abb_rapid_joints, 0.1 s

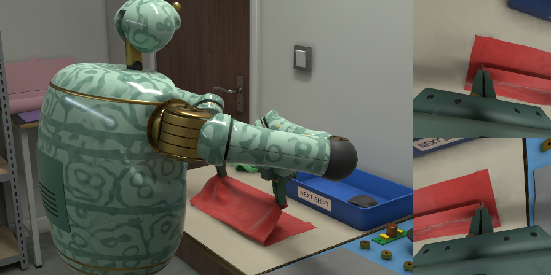R joints 85 35 -88 118 -146 107 49, 438 -114 897, 16 1 -99, 1 -100 -1, 2. L joints 88 44 -92 124 -144 102 51, 433 159 897, 18 0 -98, 2 -100 1, 2. Torso joints 295. Base. Camera -488 -1200 1491, 52 81 -28, 84 -54 -2
T_ROB_R: MoveAbsJ [85.4,35.3,-88.4,118.5,-145.9,106.7,48.6], vmax, fine, tool0;
T_ROB_R: g_MoveTo 2.1;
T_ROB_L: MoveAbsJ [88.0,44.0,-92.0,123.5,-143.9,101.7,50.7], vmax, fine, tool0;
T_ROB_L: g_MoveTo 2.2;
Set_torso [294.6];
Set_base [0.0,0.0,0.0];

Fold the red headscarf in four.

T_ROB_R: MoveAbsJ [82.5,32.8,-88.7,107.2,-143.7,101.5,42.4], vmax, fine, tool0;
T_ROB_R: g_MoveTo 1.9;
T_ROB_L: MoveAbsJ [84.7,41.0,-92.3,113.0,-142.3,97.2,46.4], vmax, fine, tool0;
T_ROB_L: g_MoveTo 3.2;
Set_base [0.0,-0.1,0.0];
